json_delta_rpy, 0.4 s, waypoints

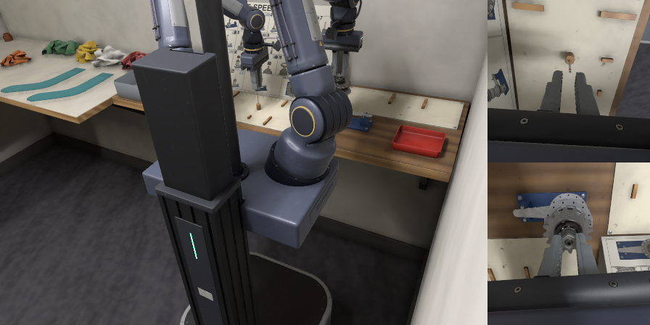R 424 -123 1016, 1 0 -100, -6 100 0, 16. L 394 159 942, 0 0 -100, -100 0 0, 15. Base. Camera -661 -476 1501, 67 46 -58, 51 -86 -9

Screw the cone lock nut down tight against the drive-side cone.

{"right": {"position": {"x": -0.9, "y": 0.6, "z": -0.6}, "rotation": {"roll": 0.0, "pitch": 0.2, "yaw": 0.7}, "grip": 0.28}, "left": {"position": {"x": 0.0, "y": -0.2, "z": 0.1}, "rotation": {"roll": -0.2, "pitch": -0.1, "yaw": -0.3}}, "base": {"forward": 0.2, "left": 0.1, "turn_left": 0.1}}
